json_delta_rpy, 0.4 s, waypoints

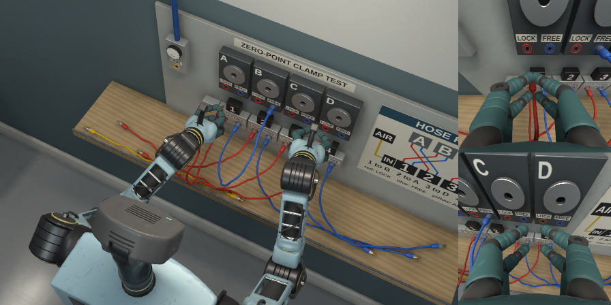R 590 -176 324, 84 11 -53, 13 -99 0, 17, tips 19 -17 131, 19 17 131, -19 17 131, -19 -17 131. L 597 99 249, 91 -2 -41, -2 -100 0, 0, tips 19 1 131, 19 -7 132, -19 -10 132, -19 7 132. Base. Camera -240 -322 1559, 48 22 -85, 44 -90 2

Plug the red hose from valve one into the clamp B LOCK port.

{"right": {"position": {"x": -0.2, "y": -0.7, "z": -0.1}, "index": {"index_x": 0.0, "index_y": 0.4, "index_z": -0.3}, "middle": {"middle_x": 0.0, "middle_y": 0.1, "middle_z": -0.2}, "ring": {"ring_x": 0.0, "ring_y": 0.1, "ring_z": 0.1}}, "left": {"position": {"x": 4.9, "y": -80.5, "z": 44.8}, "rotation": {"roll": -0.4, "pitch": 0.0, "yaw": -3.3}, "thumb": {"thumb_x": 0.0, "thumb_y": -31.0, "thumb_z": -25.0}, "index": {"index_x": 0.0, "index_y": 44.9, "index_z": -42.5}, "middle": {"middle_x": 0.0, "middle_y": 46.7, "middle_z": -41.6}, "ring": {"ring_x": 0.0, "ring_y": -45.3, "ring_z": -41.8}}}
